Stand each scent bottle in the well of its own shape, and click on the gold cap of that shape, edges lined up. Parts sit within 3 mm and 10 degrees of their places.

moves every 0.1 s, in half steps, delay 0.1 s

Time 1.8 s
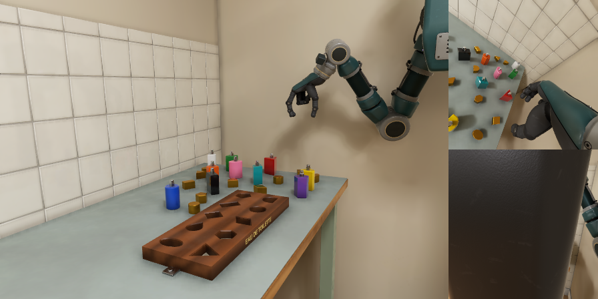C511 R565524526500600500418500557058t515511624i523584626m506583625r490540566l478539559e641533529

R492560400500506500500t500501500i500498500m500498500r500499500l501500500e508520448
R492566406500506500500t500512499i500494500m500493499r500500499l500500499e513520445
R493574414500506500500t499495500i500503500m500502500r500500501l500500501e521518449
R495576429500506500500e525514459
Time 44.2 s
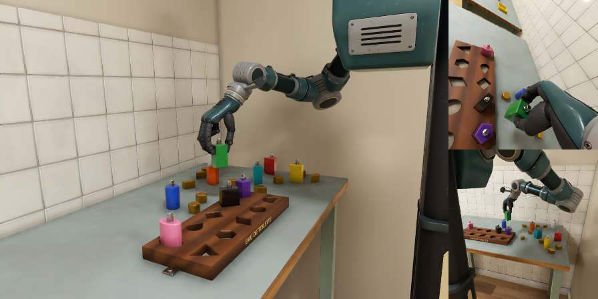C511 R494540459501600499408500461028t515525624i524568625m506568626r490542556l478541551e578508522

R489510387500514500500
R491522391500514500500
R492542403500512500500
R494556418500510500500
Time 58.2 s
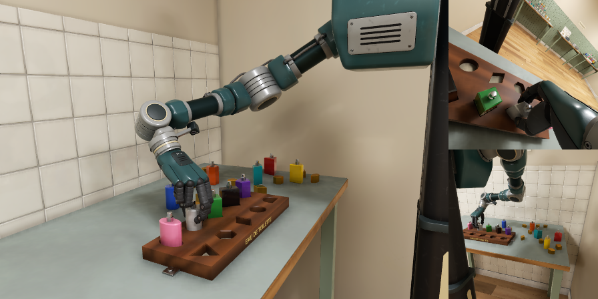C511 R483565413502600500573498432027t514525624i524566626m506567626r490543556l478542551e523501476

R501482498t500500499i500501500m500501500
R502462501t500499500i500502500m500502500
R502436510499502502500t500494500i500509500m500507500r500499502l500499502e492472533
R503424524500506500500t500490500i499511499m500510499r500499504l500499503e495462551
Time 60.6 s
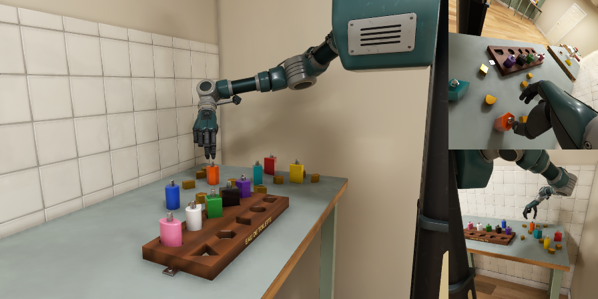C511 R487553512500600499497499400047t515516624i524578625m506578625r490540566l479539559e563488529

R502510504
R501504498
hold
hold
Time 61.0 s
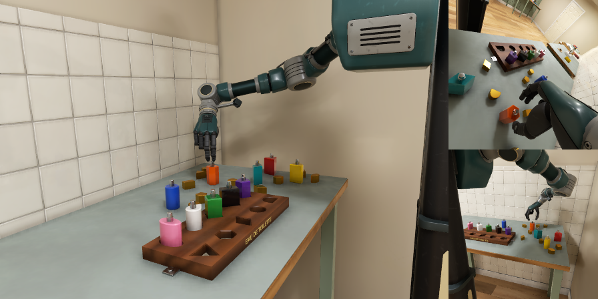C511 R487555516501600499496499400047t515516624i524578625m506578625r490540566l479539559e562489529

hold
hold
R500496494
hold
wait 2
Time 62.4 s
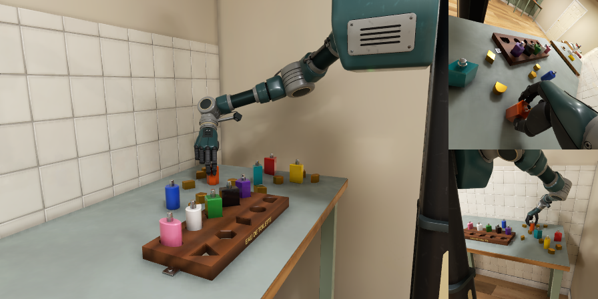C511 R487568515500600500496500400032t515522625i524570625m506569626r490540566l479539559e560494525

Rt501510497i499497499m500497498r500500499l500501499
Rt502522494i498494498m500493496r500500497l500500498
Rt503531490i498490497m500490495l501500497
Rt503528492r500500497l501500497
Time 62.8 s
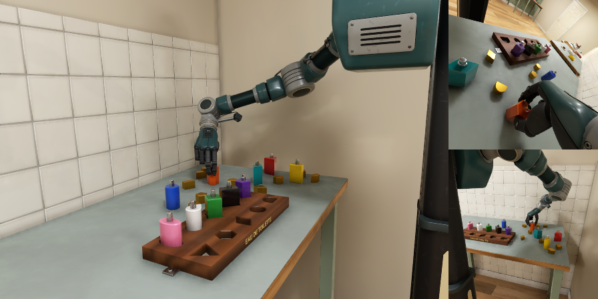C511 R487568515500600500496500400031t515523624i524569625m506569625r490540564l479539558e560494525

Rt503528491i499487496m500487495r500500497
Rl500500498
Rr499500497l500500498
hold
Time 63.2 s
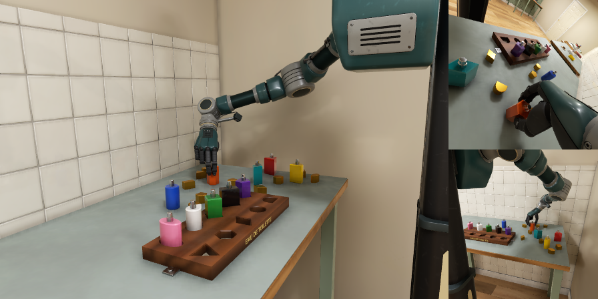C511 R487568515500600500496500400030t515524624i524569625m507569625r490540560l479539555e560494525

R501496496i498487497r500501497l500501498
R501476496
R500450494
R499420486r499501498l500501499e514466523
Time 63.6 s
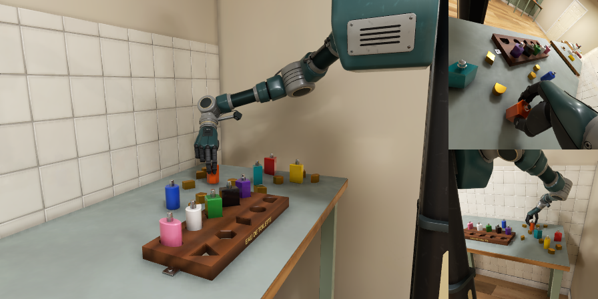C511 R487565515500600500496500400030t515524624i524569625m507569625r490541558l479540553e560494525

R503406469e517462526
R505408446e520470520
R507424424r500502499l500501499e515480513
R509446407e509490508
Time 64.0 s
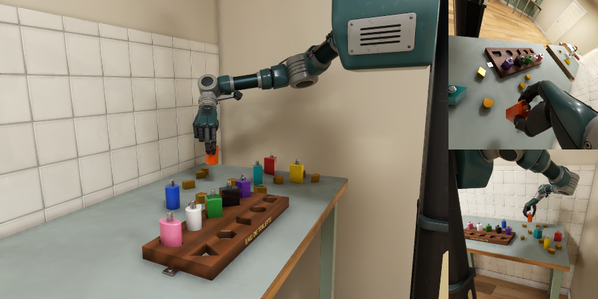C511 R488545505500600500496500400030t515524624i524569625m507569625r490542556l478541552e565486531

R511466399498498499500e502500501
R511482393e494508495
R511492390499498502500e489512491
R512498389e484514488
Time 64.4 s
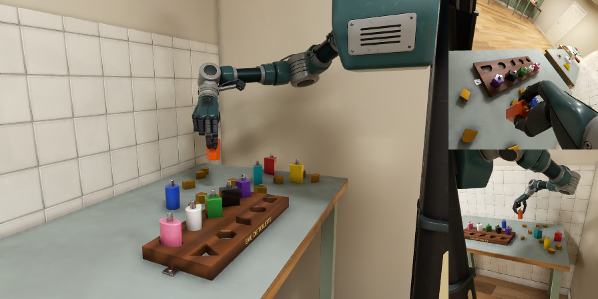C511 R490540486500600500497500400030t515524624i524569625m507569625r490543556l478542551e565486531

R512500389500498500500e478518483
R511500390e470516479
R511500390e467516477
R511498390500498500500e464518474
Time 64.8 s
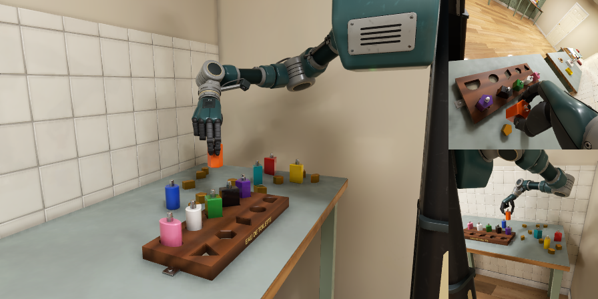C511 R493541463500600500498500400030t515524624i524569625m507569625r490543556l478542551e561489528

R512498389e458518469
R512498389e455516466
R512498389497498500500e453516462
R511500390
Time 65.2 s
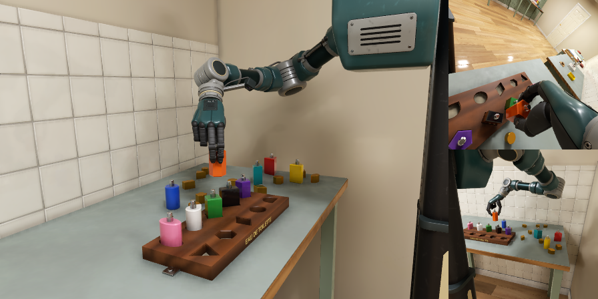C511 R495540437500600500500500400030t515524624i524569625m507569625r490543556l478542551e549494519

R512504391500498500500
R512510391
R512522394
R510542406
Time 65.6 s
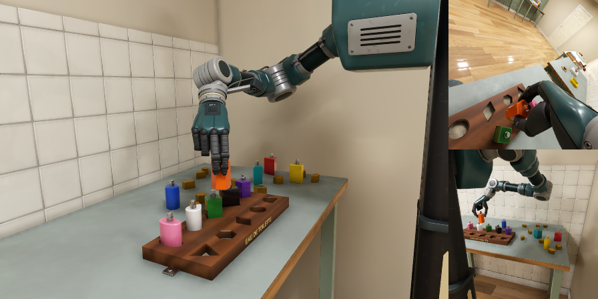C511 R498543415500600500501500400030t515524624i524569625m507569625r490543556l478542551e539499507

R509558423
R505562451500498500500
R504556477
R504540493
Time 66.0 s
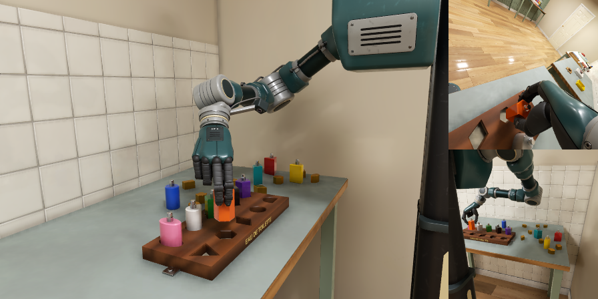C511 R499555403501600500502500400030t515524624i524569625m507569625r490543556l478542551e537506498

R503526497
R501512498
hold
hold
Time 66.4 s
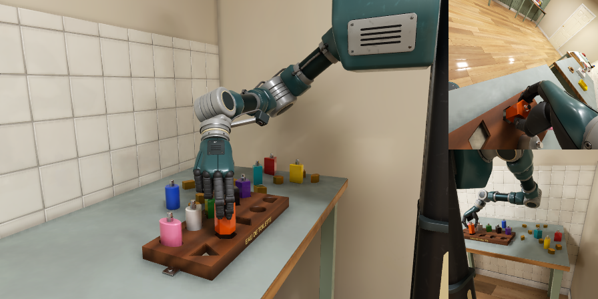C511 R499559403500600500502500400030t515524624i524569625m507569625r490543556l478542551e538507497

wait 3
R501500498
hold
hold
R501508498
R501518498
R503524500501500498500
R501524498
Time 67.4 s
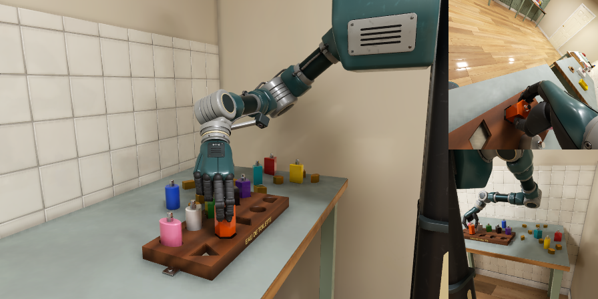C511 R499561403500600500502500400030t515524624i524569625m507569625r490543556l478542551e539508496

R501520498501500498500
R501514498
hold
hold
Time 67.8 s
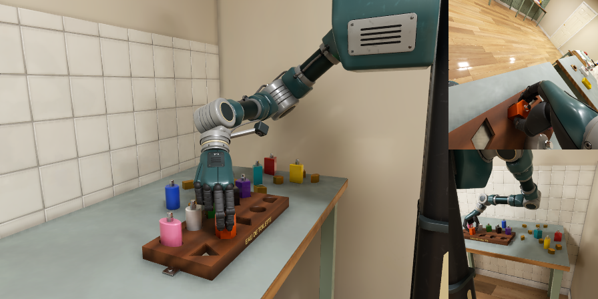C511 R499565403502600501502501400030t515524624i524569625m507569625r490543556l478542551e539509496

hold
Rt503521494i499490497m499490497
Rt501507498i500497499m499497499
Rt500499500i500501500m500501500
R500496497i500501500
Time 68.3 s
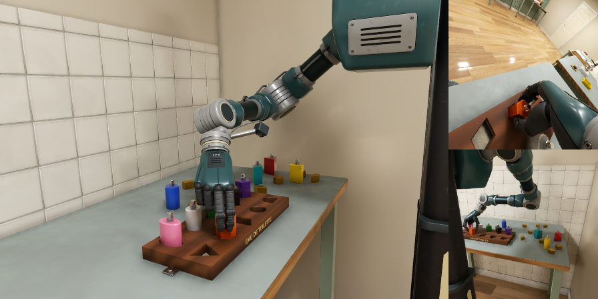C511 R499565403501600501502501400031t516523624i524570625m506569625r490543556l478542551e539509496

R501482498t500499500i500502500m501502500
R501464498t500499500i500502500m500502500
R501446498499500502500t500495500i500505500m500506500r500499501l500499501
R501436498t499496500i500503500m500503500r500499502e487470515
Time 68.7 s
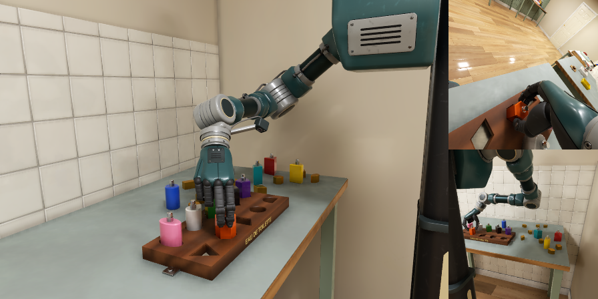C511 R499561404501600501502501400036t516521624i524572625m507572625r490543556l478542551e539508496

R501446498499500502500t499494500i499506500m500506500r500498506l501497503
R501466498r500500505l501498505
R501486498r500499503l501499504
Rr500500502l500500502
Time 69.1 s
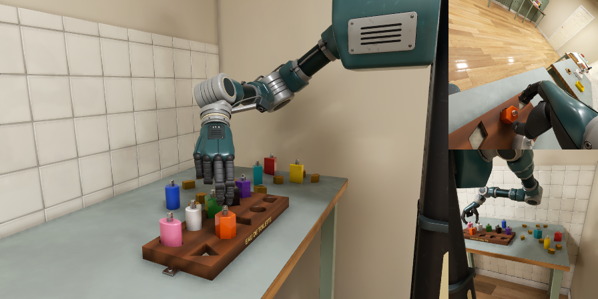C511 R500551404500600500502500400048t515515624i524578625m507578625r490541561l479539554e537503499

R500500497r500500502l500500502
Rr500500502
Rr500500502
Rr500500502l501500502
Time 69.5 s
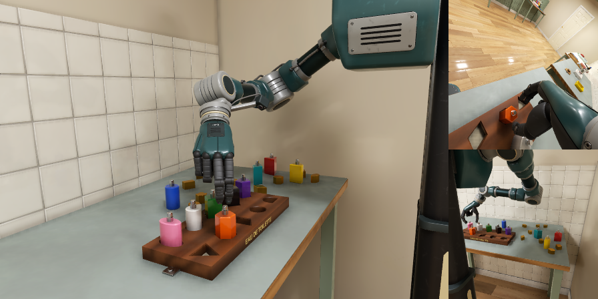C511 R499550404500600500502500400050t515514624i523579625m507579625r490541564l478539558e536503499

B496499500
Rr500499501 B484497500
Rr500499501 B468495500
B455493500
B450493500
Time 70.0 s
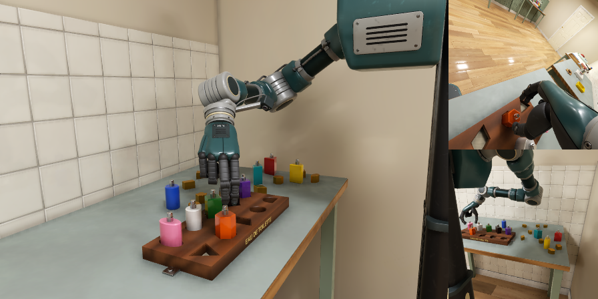C511 R504551402501600500502500400050t515514624i523579625m507579625r490541566l479539559e542503497

B455493500
B467495500
B485497501
hold
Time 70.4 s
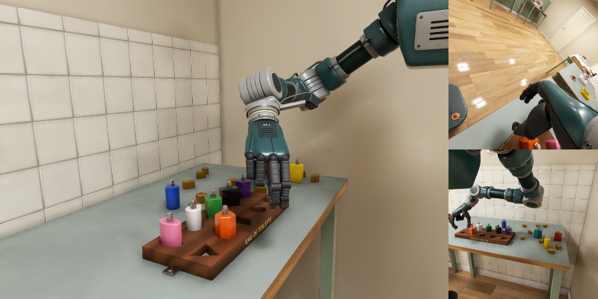C511 R525550394500600500502500400050t515514624i523579625m507579625r490540566l479539559e561503489

hold
hold
hold
hold
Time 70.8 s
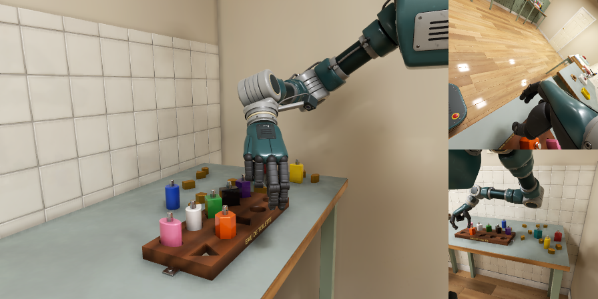C511 R522550395501600500502500400050t515514624i523579625m507579625r490540566l479539559e560503490

hold
hold
hold
hold
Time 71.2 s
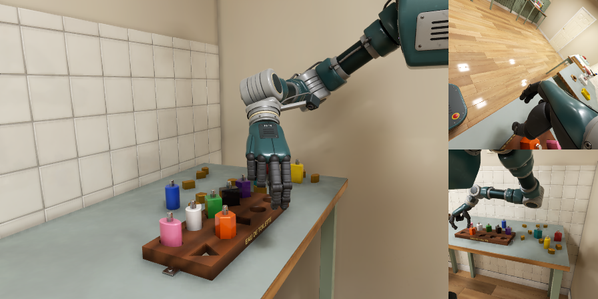C511 R524550395500600500502500400050t515514624i523579625m507579625r490540566l479539559e560503490

hold
R489496509500502500500
R476492524500506500500
R456492547500512500500
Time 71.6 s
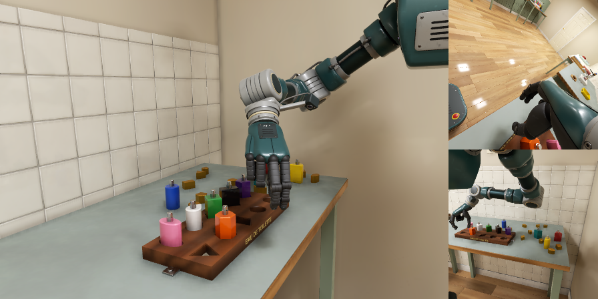C511 R523550395500600500502500400050t515514624i523579625m507579625r490540566l479539559e560503490

R442496564500516500500
R434496573500522500500
R432498576500526500500
R432498576502528501500
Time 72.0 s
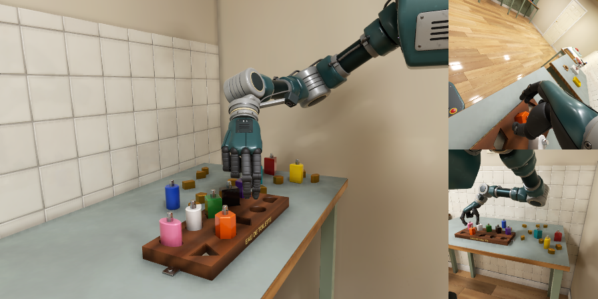C511 R511549408501600499490499401050t515514624i523579625m507579625r490540566l479539559e563501495

R430500574502530501500
R430500574500532500500e504484517
R432500576500532500500
R430498577502532501500
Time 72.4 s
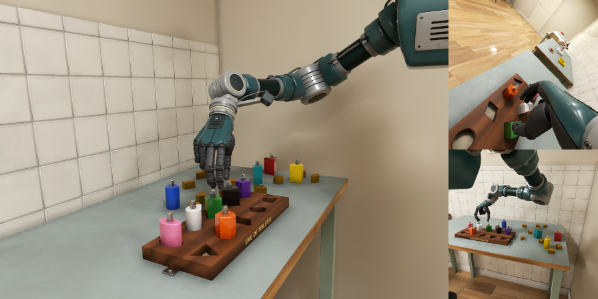C511 R496549424501600499468500405050t515514624i523579625m507579625r490540566l479539559e564498499

R432500576502532501500
R431500573502530501500
R431500573502528501500
R433504574500526500500
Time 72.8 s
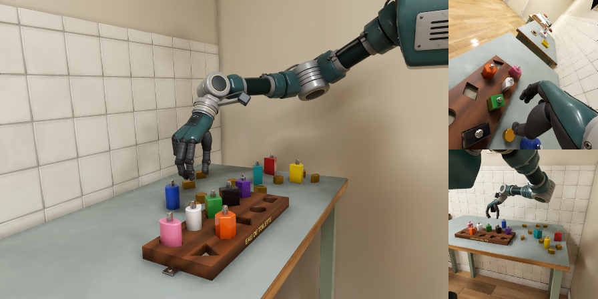C511 R481549441501600499447500415050t515514624i523579625m507579625r490540566l479539559e563496500

R435510571500524500500
R445516561502518501500
R456520547502514501500
R474522527502508501500
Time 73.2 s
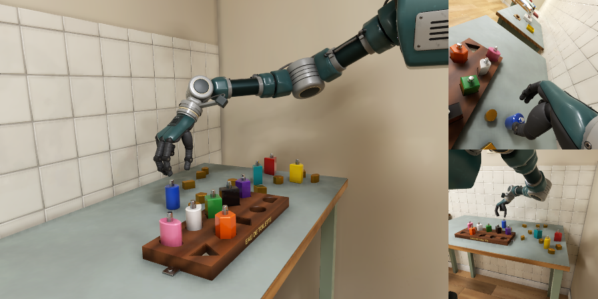C511 R465552458501600499433500426050t515514624i523579625m507579625r490540566l479539559e558494495

R488520511
R499512502
hold
hold
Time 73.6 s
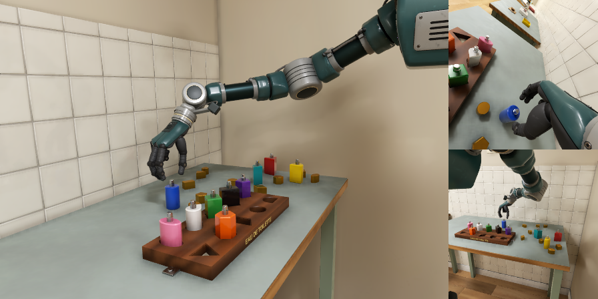C511 R463555461501600499431500427050t515514624i523579625m507579625r490540566l479539559e557495494

R500518497e497500492
R500536497
R503548497
R504550495502502501500t500503500i500497500m499498500
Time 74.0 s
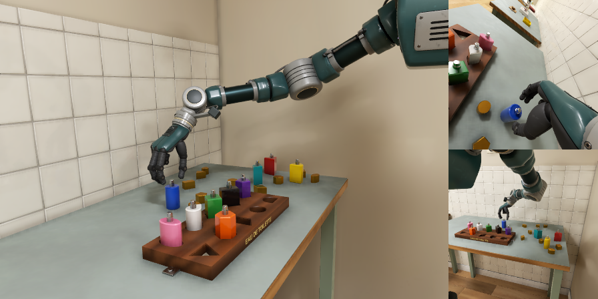C511 R462559461500600500431500427050t515514624i523579625m507579625r490540566l479539559e556495492

R503540497t500509500i500492500m499492500
R503526497t500512500i500488500m500488500
R501510498t500511500i500488500m500488500
Ri500497500m500488500
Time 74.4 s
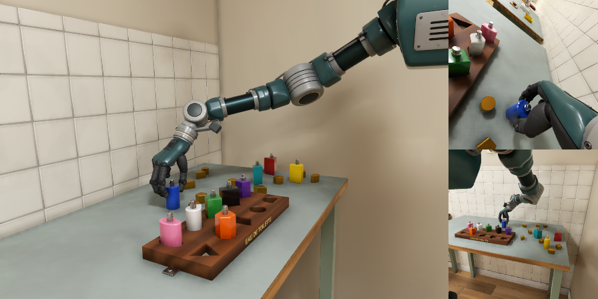C511 R463568460500600500431500428036t515521624i523572625m506572625r490540566l479539559e556499489

Rt501505499i500498499m500499499
Rt502517496i499494498m500495497r500500497l500500498
Rt503527491i498488496m499491494
Rt503528491i498487496m499488495r500500497l501500497
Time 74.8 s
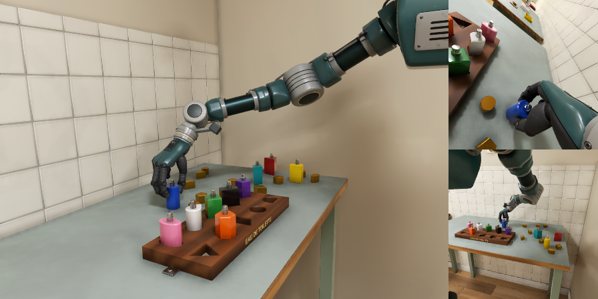C511 R463568460500600500431500428032t515523624i524570625m506569625r490540564l479539558e556499489

Rt503528491i498484496m499486495r500500497l501501497
Rr500500497
Rr500500497l500500498
Rr500500497l500500498
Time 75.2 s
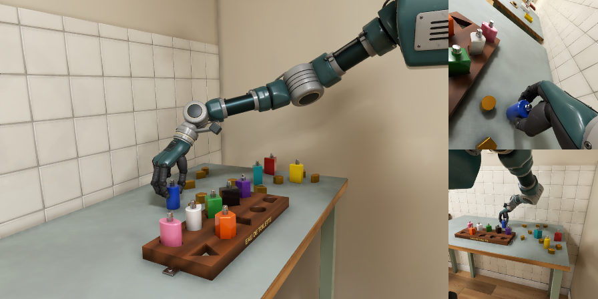C511 R463568460500600500431500428030t515524624i524570625m505569625r490540561l479540555e556499489

R503488497
R503464497r500501497l500501498
R508432494500500500500
R522406490e516466551
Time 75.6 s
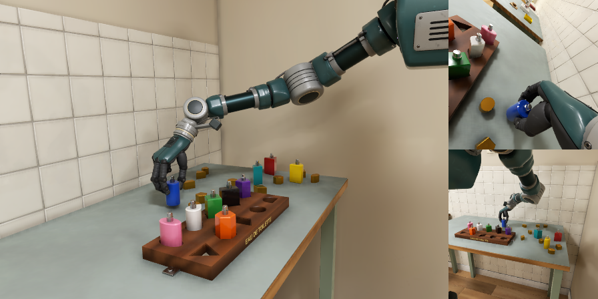C511 R463561460500600500431500428030t515524624i524570625m505569625r490541557l479540552e558497493

R544402480t502528491r499501499l500501499e528466562
R565414471e541474562
R584436462e549486556
R595458455r500502499e555494550
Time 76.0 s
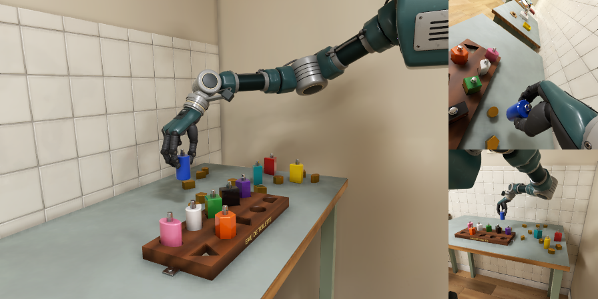C511 R474545456500600500431500428030t515524624i524570625m505569625r490542557l478541551e564492503

R602480453
R604494453
R604504453500498497500
R606514452
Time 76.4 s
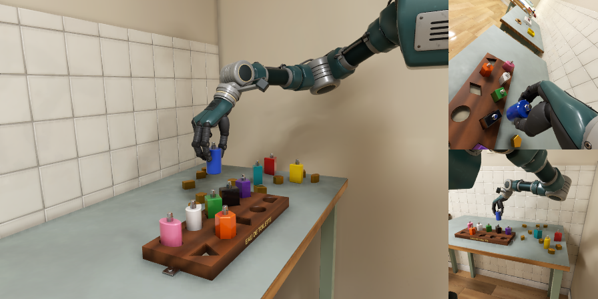C511 R495541448500600500431500428030t515524624i524570625m505569625r490543556l478541551e576492513

R598530455
R587548461498500499500
R566562470
R538564480
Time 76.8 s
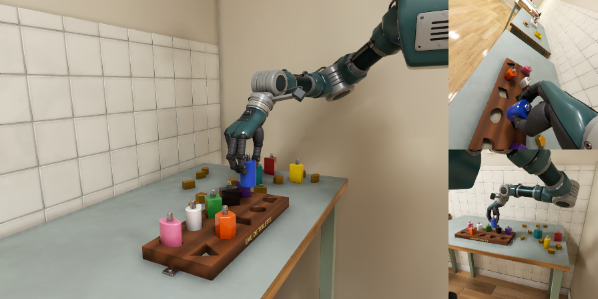C511 R515549439501600500431500428030t515524624i524570625m505569625r490543556l478541551e588498516

R515554489
R504538495
R503520497
hold
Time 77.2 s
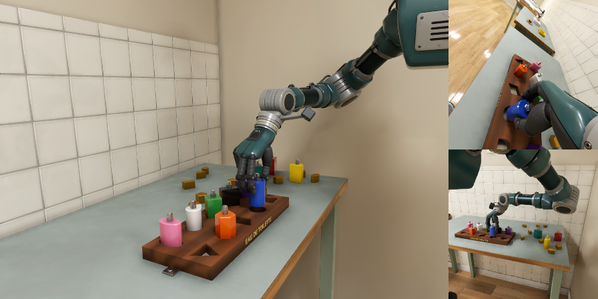C511 R518559438501600499431500428030t515524624i524570625m505569625r490543556l478541551e592503514

R501500498
hold
hold
R501502496500500497500
R501508493498502496500
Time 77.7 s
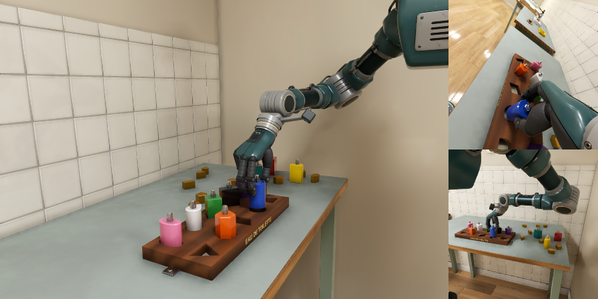C511 R519560438501600499431500428030t515524624i524570625m505569625r490543556l478541551e592503514

R500518494
R501526498e501502498
R503526500
R501520498
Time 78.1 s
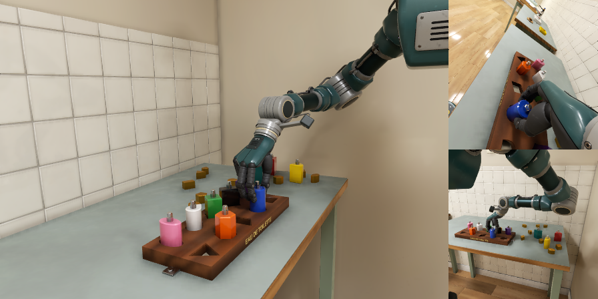C511 R519564437503600498430501428030t515524624i524570625m505569625r490543556l478541551e592504513

hold
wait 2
Rt501522494i498488497m501490497
Rt500507498i499496499m500497499
Rt500499500i500501500m500501500
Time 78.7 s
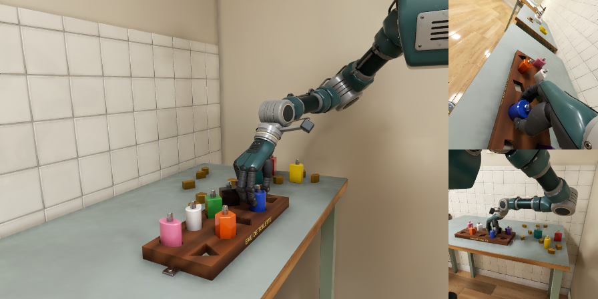C511 R519566437503600498430501428031t515523624i524570625m506569625r490543556l478541551e592505512

R500496497m499500500
R501480498i500501500m500501500
R500460500t500499500i500501500m500501500
R502434513502504501500t500496500i500505500m500505500
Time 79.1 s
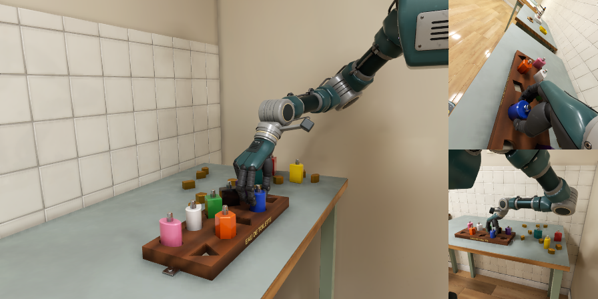C511 R519563438503600498430501428035t514521624i524572626m505571625r490543556l478541551e592503513

R506422529502508501500t500491500i500510500m500509500r500500503l500499504
R514442563500514500500t500493500i500507500r500498506l500499503
R521474592500520500500t501496500m501504500r500496505l501498506
R524492606500526500500t501500500r500498505l501499504
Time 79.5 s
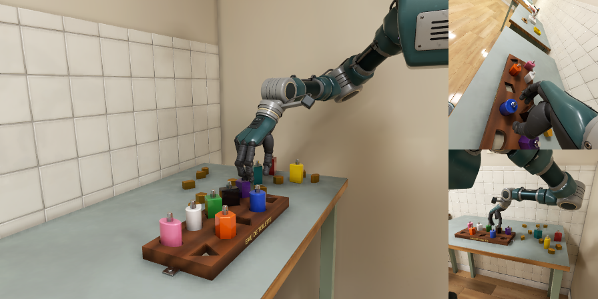C511 R520551445502600499426501433050t514514624i524580626m505579625r490543559l478541554e596498519

R524498606501532498500i500499500r500501503l501499504
R523500605501534498500r500501503l500500502
R523502605500536500500r500500502
R523500605502538501500l500500501
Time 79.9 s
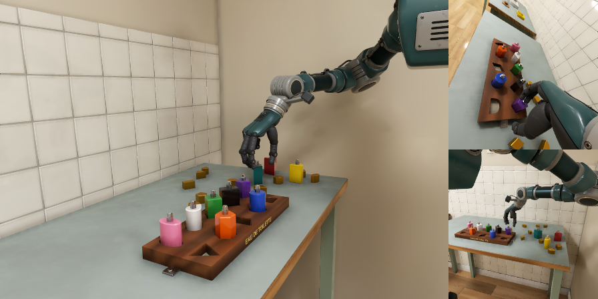C511 R525550468502600499413501450050t515514624i524580626m506579625r490541564l479539559e613491525

R524498606503540500500r500499501e563460513
R524498606503540500500e556460509
R522498606502540501500e553464506
R523500605502538501500
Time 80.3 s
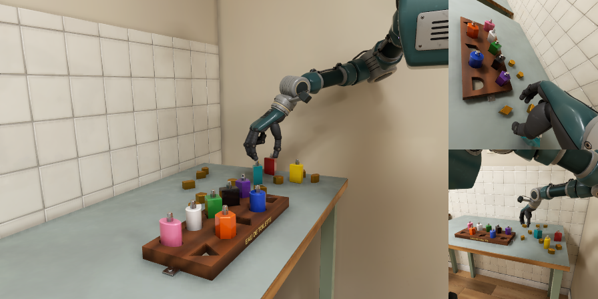C511 R530550494502600499402501481050t515514624i524579626m506579625r490540566l479539560e629481528

R524500606502538501500
R524498606503536500500
R523498605503534500500
R524502603502532501500
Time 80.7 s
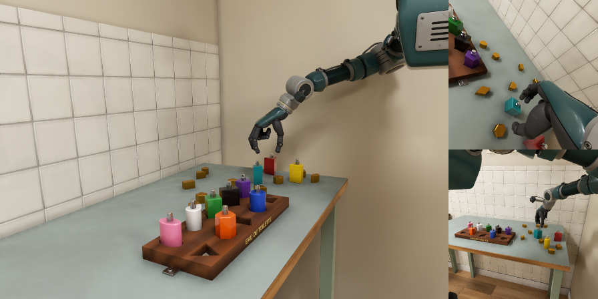C511 R534550515501600499400501505050t515514624i524579626m506579625r490540566l479539560e635477528

R524506600502530501500
R520510589500522500500
R516514573500516500500
R510516546502510501500
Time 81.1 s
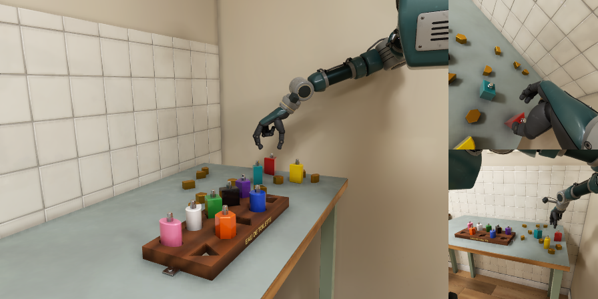C511 R538552536501600499403501526050t515514624i524579626m506579625r490540566l479539560e639474528

R506518521
R502510504503502500500
R501504498
hold
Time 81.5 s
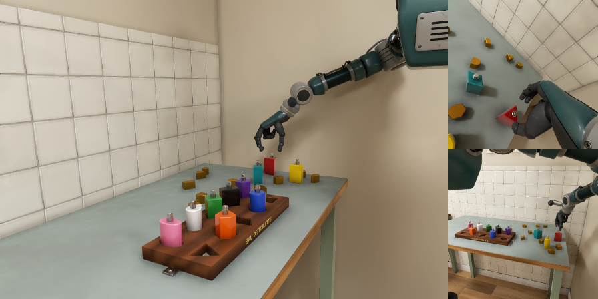C511 R540556544500600499405500531050t515514624i524579626m506579625r490540566l479539560e639475528

hold
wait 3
R500496494
hold
hold
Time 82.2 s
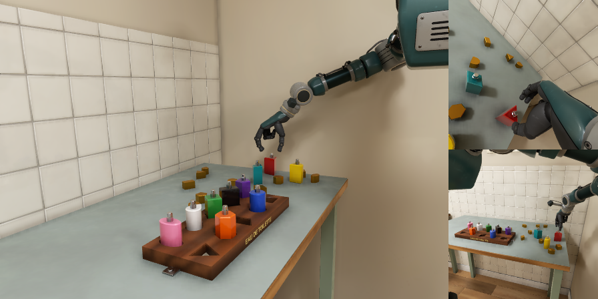C511 R539556543500600500405500531050t515514624i524579626m506579625r490540566l479539560e639475528

hold
hold
Re504514495
Re508526491
Re508534488
